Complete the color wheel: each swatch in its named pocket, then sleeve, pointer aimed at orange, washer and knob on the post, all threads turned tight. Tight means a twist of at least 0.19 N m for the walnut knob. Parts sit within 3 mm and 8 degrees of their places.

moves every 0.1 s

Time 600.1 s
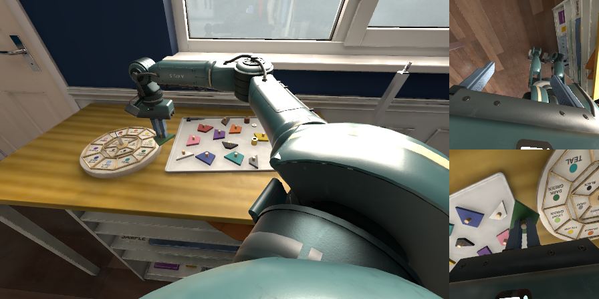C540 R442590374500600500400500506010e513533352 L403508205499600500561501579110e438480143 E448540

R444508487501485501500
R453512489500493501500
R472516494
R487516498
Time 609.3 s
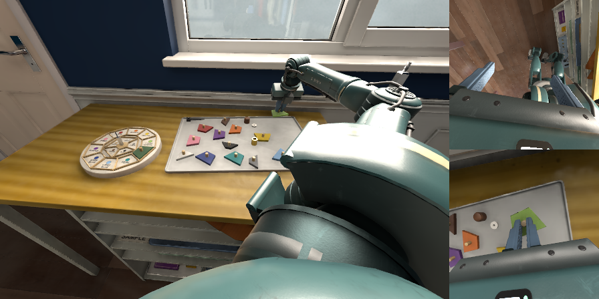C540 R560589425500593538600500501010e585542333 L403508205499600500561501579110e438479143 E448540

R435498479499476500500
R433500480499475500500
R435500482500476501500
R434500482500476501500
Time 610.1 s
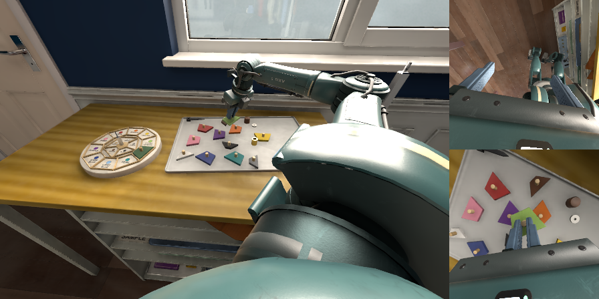C540 R503588408475593528573499568010e574539342 L403508205499600500561501579110e438480143 E448540

R436500482499476500500
R436500482499476500500e464491518 Le500500500
R435500482500476500500e461491517
R435499482501477501500e458490515
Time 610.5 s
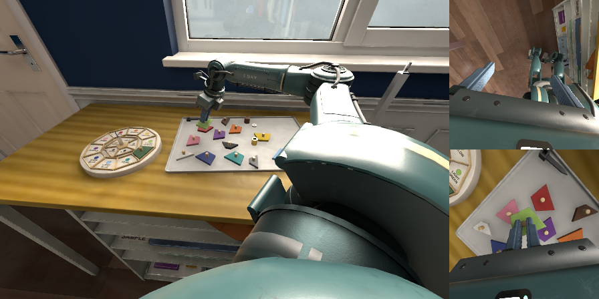C540 R479588401468593519550500587010e559536349 L403508205499600500561501579110e438479143 E448540

R435500482500476501500e453495514
R436499483500476500500e449496511
R436501482500477500500
R436501482500479500500
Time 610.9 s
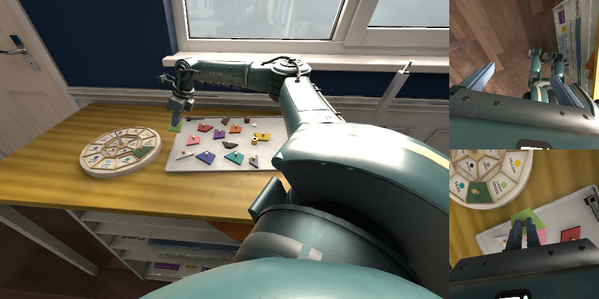C540 R449588393463593505514500599010e538534354 L403507205499600500561501579110e438479143 E448540

R437503482500482501500
R442508484500488501500
R451513486501494500500
R469516492
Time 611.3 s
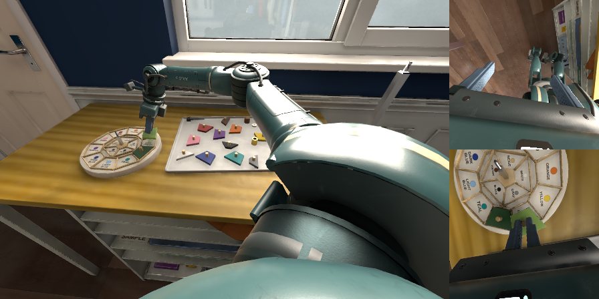C540 R426592386463593499498500600010e515536353 L403507205499600500561501579110e438479143 E448540

R486515497
R498510500
hold
hold
R500500500
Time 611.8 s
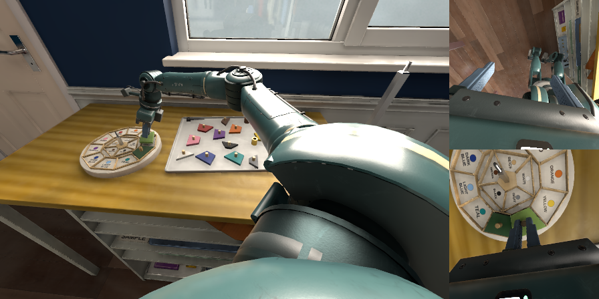C540 R425596386463593500498500600010e512538352 L403507205499600500561501579110e438479143 E448540

R500501500
R501505500
R501510500499500501500
R501513500
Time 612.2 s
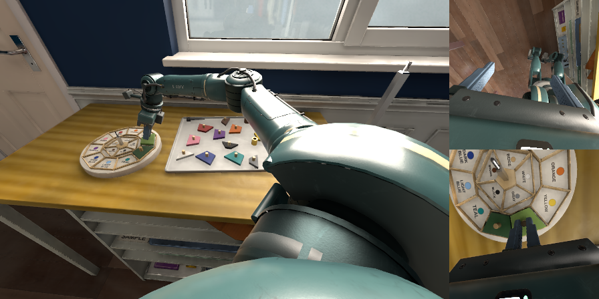C540 R425599386462593499498500600010e512539352 L403507205499600500561501579110e438479143 E448540

R500512500
R500508500
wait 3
R500501500500500500500
hold
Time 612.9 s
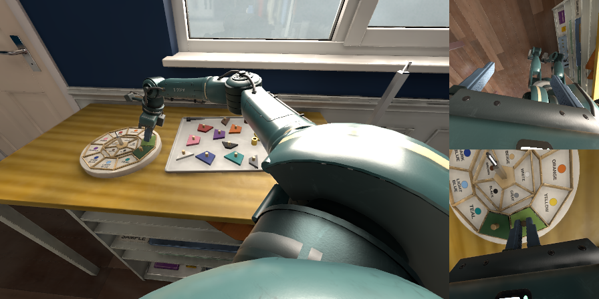C540 R425600386462592499498500600010e512541352 L403507205499600500561501579110e438479143 E448540

hold
hold
R500500500
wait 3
R500500500500500500515
hold
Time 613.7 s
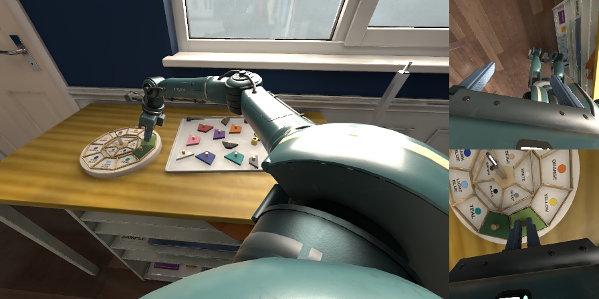C540 R425600386462592499498500600014e512540352 L403507205499600500561501579110e438479143 E448540

hold
hold
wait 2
R500498500
R500492500500500499500
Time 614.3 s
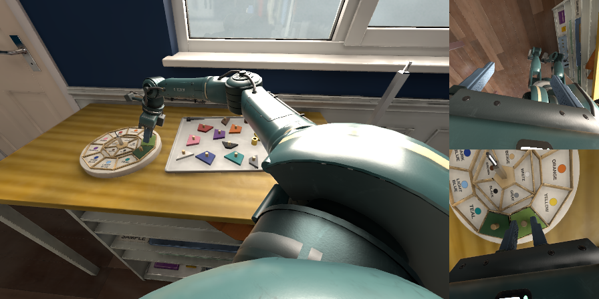C540 R425600386462592499498500600025e512540352 L403507205499600500561501579110e438479143 E448540

R500483500
R500470500
R500463500
R500467500
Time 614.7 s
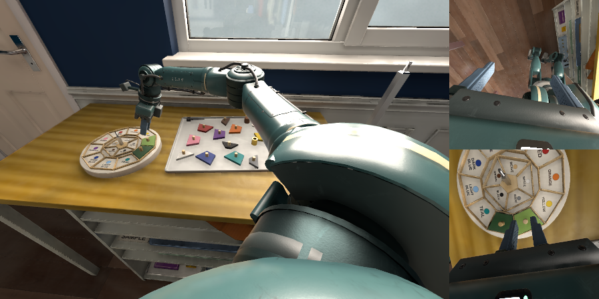C540 R425591386463593499498500600025e512536352 L403507205499600500561501579110e438479143 E448540

R500479499
R500490500
R500497500
hold
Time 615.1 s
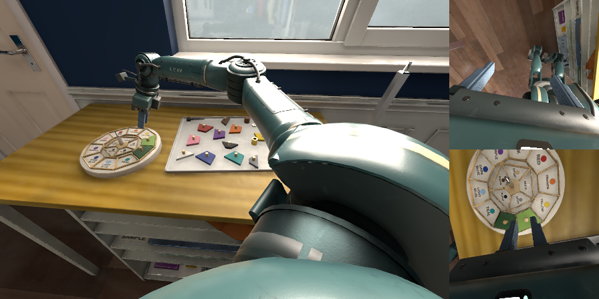C540 R425584386463593499498500600025e512533352 L403507205499600500561501579110e438479143 E448540

hold
B501501500
B505504497
B512509491
B520515484
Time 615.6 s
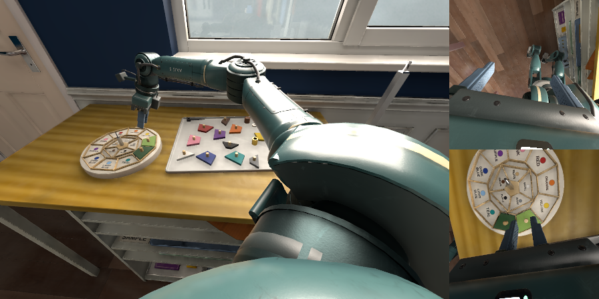C540 R425583386462593499498500600025e512533352 L403507205499600500561501579110e438479143 E448540

B529521479
B536526474
B541530471
B546533467
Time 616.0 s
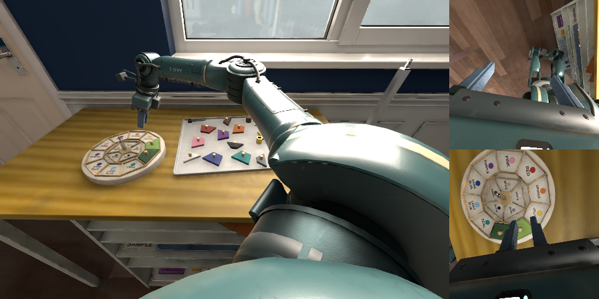C540 R425584386463593499498500600025e512533352 L403507205499600500561501579110e438479143 E448540

B548535465
B549535464
B549535465
B547533467
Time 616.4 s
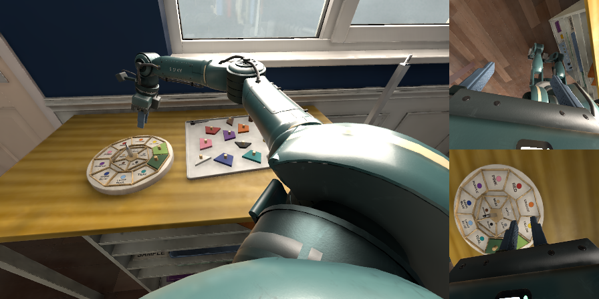C540 R425584386463593499498500600025e512533352 L403507205499600500561501579110e438479143 E448540

B542530470
B536527473
B530522477
B523517483
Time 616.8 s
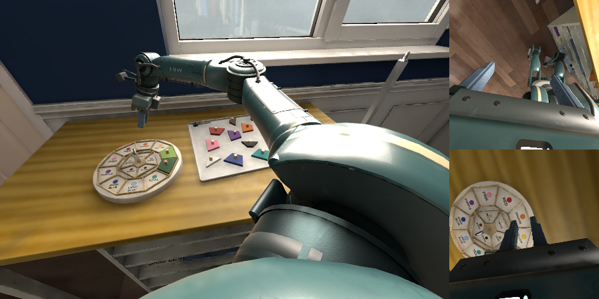C540 R425584386463593499498500600025e512533352 L403508205499600500561501579110e438479143 E448540

B515511489
hold
hold
hold
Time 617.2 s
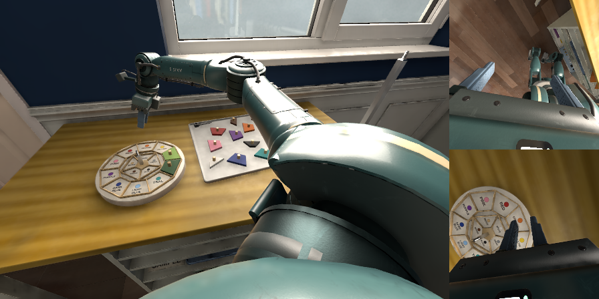C540 R425584386463593499498500600025e512533352 L403507205499600500561501579110e438479143 E448540

hold
hold
hold
hold
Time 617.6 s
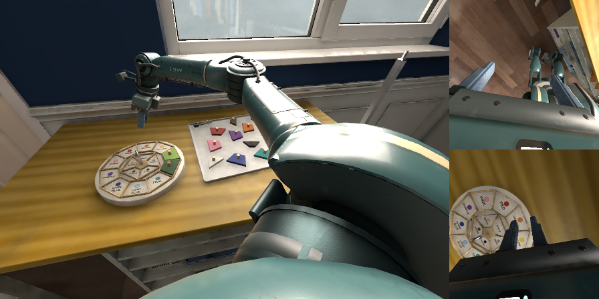C540 R425584386463593499498500600025e512533352 L403507205499600500561501579110e438479143 E448540

R509501500
R519502500
R534501500500500499500
R545500500500500498500
